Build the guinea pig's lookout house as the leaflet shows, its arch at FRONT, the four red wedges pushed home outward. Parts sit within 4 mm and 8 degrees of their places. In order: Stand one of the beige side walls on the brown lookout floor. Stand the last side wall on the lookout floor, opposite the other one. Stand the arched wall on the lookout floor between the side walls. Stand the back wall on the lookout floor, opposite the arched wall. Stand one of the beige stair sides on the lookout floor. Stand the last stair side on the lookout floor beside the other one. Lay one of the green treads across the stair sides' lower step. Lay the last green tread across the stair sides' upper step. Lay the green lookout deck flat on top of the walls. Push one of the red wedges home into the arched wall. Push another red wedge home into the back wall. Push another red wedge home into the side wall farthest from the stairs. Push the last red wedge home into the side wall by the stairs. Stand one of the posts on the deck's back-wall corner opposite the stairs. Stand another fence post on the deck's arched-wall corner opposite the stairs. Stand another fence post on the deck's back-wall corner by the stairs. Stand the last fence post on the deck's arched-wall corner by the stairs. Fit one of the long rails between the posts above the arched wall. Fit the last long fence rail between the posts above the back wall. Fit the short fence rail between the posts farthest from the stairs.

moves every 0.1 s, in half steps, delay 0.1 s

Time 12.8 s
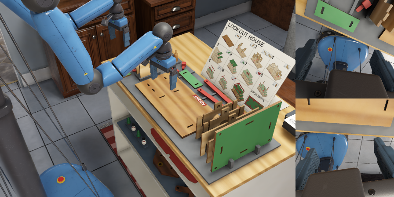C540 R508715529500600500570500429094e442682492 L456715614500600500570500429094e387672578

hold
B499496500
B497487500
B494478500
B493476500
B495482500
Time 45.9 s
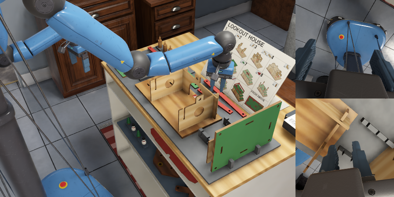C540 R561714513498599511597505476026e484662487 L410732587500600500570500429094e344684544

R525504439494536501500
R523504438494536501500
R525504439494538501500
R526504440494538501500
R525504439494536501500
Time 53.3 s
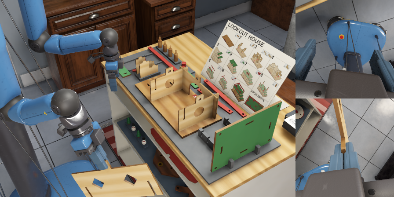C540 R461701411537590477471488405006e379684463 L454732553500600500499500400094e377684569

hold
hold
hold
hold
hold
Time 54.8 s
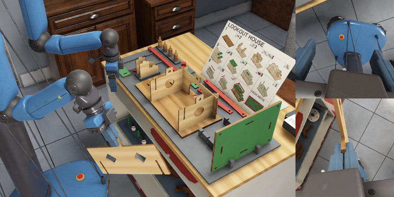C540 R470698434538591481460498409006e380684460 L454732552500600500498500400094e377684569

R544488598515512493500
R544486598513512495500
R543486600513512495500
R545488601513512495500
R546488599513512495500
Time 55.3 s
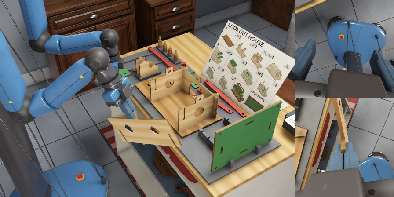C540 R482695462541590488449512415006e391684461 L454732552500600500498500400094e377684569

R544488598514514497500
R542490597513514502500
R545490597512516508500
R545492597511518512500
R544492595511518515500
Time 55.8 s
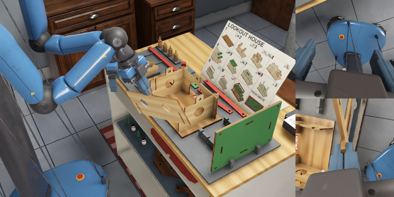C540 R495692489539592492437520425006e409680469 L454732552500600500498500400094e377684569

R542494594511518520500
R542494594510518524500
R540496593510518528500
R540496590510520528500
R537500581510518524500
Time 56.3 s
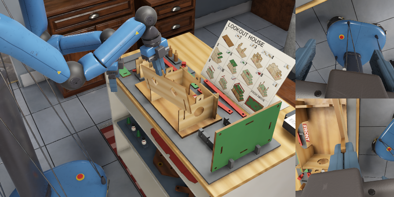C540 R507691516516599495421510440006e432666485 L454732552500600500498500400094e377684569

R530504569508514520500
R517514539504508512500
R505522511
R499516497503500499500
hold
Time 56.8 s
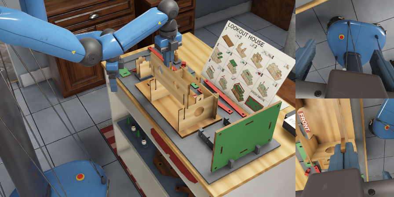C540 R513695531500600499414500450006e444652493 L454732552500600500498500400094e377684569

hold
R500500500
hold
hold
R499500502
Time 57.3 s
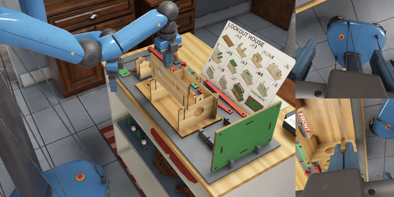C540 R513695530500600500414500450006e444653493 L454732552500600500498500400094e377684569

R499500502
hold
hold
R500504500500502500500
R500512500
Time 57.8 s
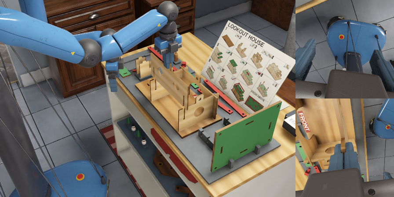C540 R513696531500600500414500450006e444653493 L454732552500600500498500400094e377684569

R499520497
R499526497
R498532499
R497538501
R499540502
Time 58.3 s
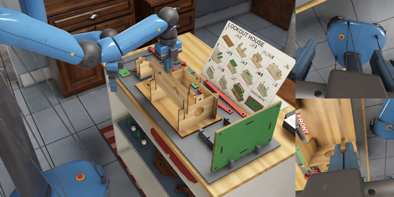C540 R513702530500600500413500450006e443654492 L454732552500600500498500400094e377684569

R500536500
R500528500
R500520500
R500518500
R500520500
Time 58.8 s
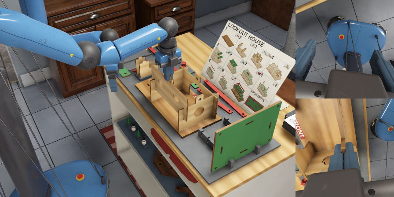C540 R513711531500600500413500450006e443654492 L454732552500600500498500400094e377684569

R500526500
R500532500
R500538500
R498540499
R498534499
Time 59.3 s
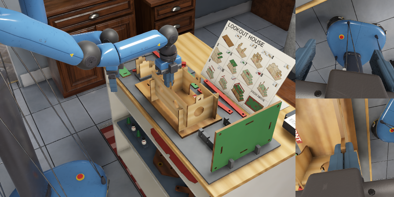C540 R513719530500600500413500450006e443654492 L454732552500600500498500400094e377684569

R498526499
R499516502
R499510502
hold
R498502499
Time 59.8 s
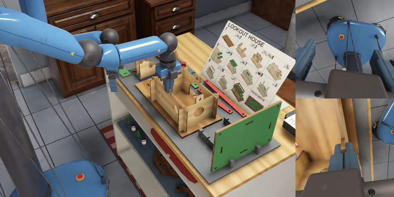C540 R513727531500600500413500450006e444653493 L454732552500600500498500400094e377684569

hold
hold
R500504500500500500511
hold
hold
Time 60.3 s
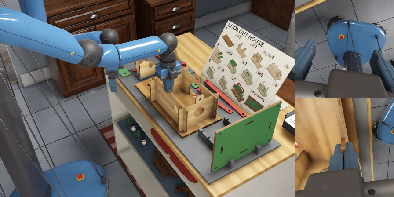C540 R513727531501600500413501450006e444653493 L454732552500600500498500400094e377684569

hold
R500500500
hold
hold
hold
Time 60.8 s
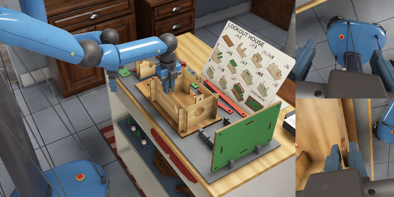C540 R513727531501600500413501450017e444653493 L454732552500600500498500400094e377684569

hold
R500484500 L506500512500496500477
R500464500 L516500526500492500460
R499438494 L530500545500486500460
R499428484 L541500564500480500460
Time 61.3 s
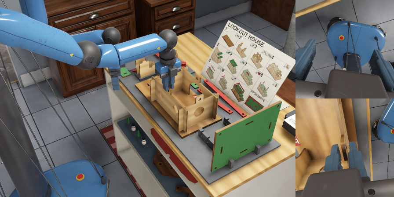C540 R513722530501600500413501450017e443654492 L457732556500600500502500400085e378684569

R494466449499496502500 L547498576500476500460
R489514417499494502500 L549498580502474501462
R488538402 L552498580503474499500
R487542399 L552498580503474499500
R486542400 L552500580503474499500
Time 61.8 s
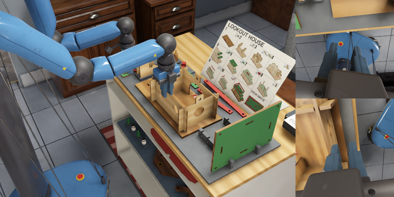C540 R510720512500600500415500448017e437663483 L471732578500600500526500403026e391684568

R486540403 L549500580501474498500
R487538406 L548498579500476500500
R487536413 L545498572500478500500
R490528433 L534498553503484499500
R493516457 L520498531503490499500
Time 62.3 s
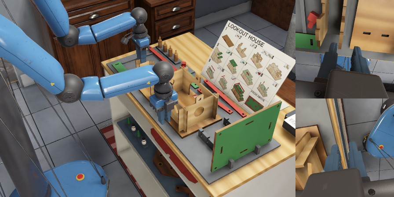C540 R507730486500600500415500448017e429672470 L484732598500600499547500412026e407682574

R498506479 L510500514501494498500
R499502494500500500500
L497500501500500500500
hold
hold
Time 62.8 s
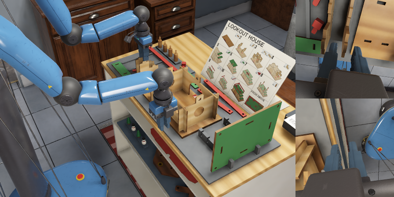C540 R506732482500600500415500448017e428673468 L486732601500600500550500413026e410681576

L501508498
L499520497
L498532499
L500536500
L500530500
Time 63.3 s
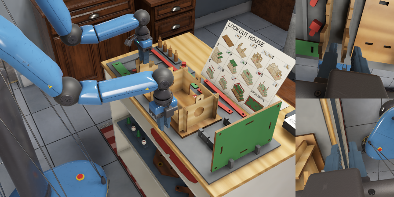C540 R507732482500600500415500448017e428673468 L485736601500600500550500413026e410681576

L500522500
hold
L500502500
L500500500500500500474
hold
L500498500
